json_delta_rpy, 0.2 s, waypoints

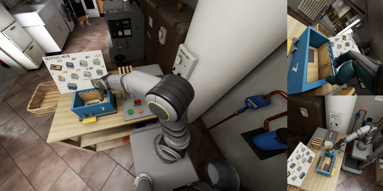R 448 302 195, 19 0 -98, 69 71 13, 35, tips 12 15 104, 17 63 105, 3 63 105. Base. Camera 10 142 695, 56 -14 -81, -24 -97 0

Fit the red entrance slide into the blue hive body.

{"arm": {"position": {"x": 17.9, "y": -44.7, "z": -10.5}, "rotation": {"roll": -4.1, "pitch": 0.0, "yaw": 20.5}, "thumb": {"thumb_x": -0.1, "thumb_y": -0.6, "thumb_z": -0.1}, "index": {"index_x": -0.1, "index_y": -0.6, "index_z": -0.1}, "middle": {"middle_x": 0.0, "middle_y": 0.1, "middle_z": 0.0}}, "base": {"forward": -0.2, "left": 0.8, "turn_left": 0.0}}
